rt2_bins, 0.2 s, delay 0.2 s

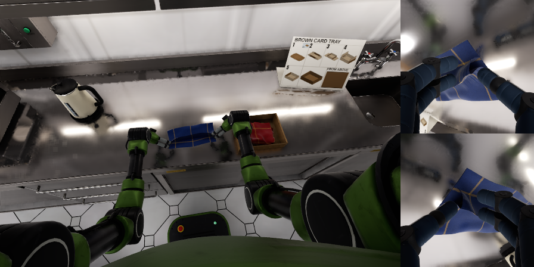R 568 -170 46, 4 53 -85, -68 63 37, 22, tips 0 -20 145, 12 19 147, -12 19 147. L 553 109 45, 5 -56 -83, 71 61 -36, 22, tips 0 20 145, 12 -19 147, -12 -19 147. Base. Camera 99 -10 928, 48 -7 -88, -15 -99 0

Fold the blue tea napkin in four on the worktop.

0 129 128 125 138 129 112 211 128 128 128 128 128 128 128 128 128 128 128 125 118 128 139 210 128 128 128 128 128 128 128 128 128 128 128 128
